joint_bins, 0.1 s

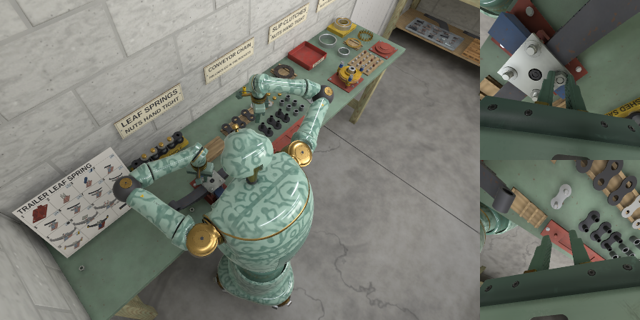R joints 127 74 -92 126 156 -131 49, 382 -326 244, 0 0 -100, 79 -62 0, 31. L joints 114 19 -101 121 -112 94 18, 369 35 121, 0 0 -100, 81 59 0, 18. Torso joints 249. Base. Camera -188 339 1268, 38 -37 -85, -70 -72 0

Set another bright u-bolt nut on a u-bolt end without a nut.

128 128 128 128 128 128 128 71 132 127 124 129 131 124 87 0 128 128 128 128
